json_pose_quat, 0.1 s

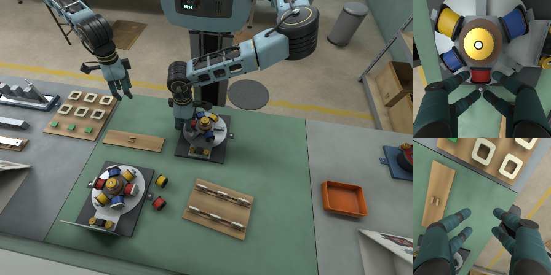R 375 -241 115, 0 1 -100, -90 -43 0, 36, tips 19 -26 131, 19 26 131, -19 25 131, -19 -26 131. L 422 -4 43, -4 0 -100, 100 2 -4, 36, tips 18 24 131, 19 -28 132, -19 -10 127, -19 9 126. Base. Camera 839 146 647, -52 -9 -85, -19 98 0
{"right": {"position": [0.375, -0.241, 0.115], "rotation": [0.002, -0.845, 0.535, 0.002], "gripper": 0.036, "thumb": [0.019, -0.026, 0.131], "index": [0.019, 0.026, 0.131], "middle": [-0.019, 0.025, 0.131], "ring": [-0.019, -0.026, 0.131]}, "left": {"position": [0.422, -0.004, 0.043], "rotation": [0.014, -0.702, -0.712, 0.015], "gripper": 0.036, "thumb": [0.018, 0.024, 0.131], "index": [0.019, -0.028, 0.132], "middle": [-0.019, -0.010, 0.127], "ring": [-0.019, 0.009, 0.126]}, "base": [0.000, 0.000, 0.000]}

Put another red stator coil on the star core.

{"right": {"middle": [-0.019, 0.026, 0.131], "ring": [-0.019, -0.025, 0.131]}, "left": {"position": [0.421, -0.005, 0.043], "rotation": [0.015, -0.702, -0.712, 0.014], "gripper": 0.034, "thumb": [0.018, 0.025, 0.131], "index": [0.019, -0.025, 0.132], "middle": [-0.019, -0.020, 0.130], "ring": [-0.019, 0.020, 0.129]}}
